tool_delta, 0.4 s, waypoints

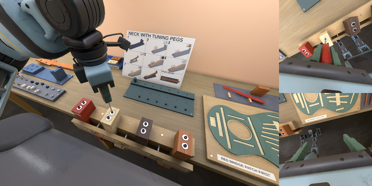R 404 147 -37, 0 100 0, 94 0 -34, 110. L -103 237 205, -1 100 0, 47 0 -89, 26. Base. Head 20 48. Camera 450, 0 74 67, 100 0 0

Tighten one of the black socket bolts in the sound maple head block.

R500500500 L501499494501500503474 B500500500 E500500
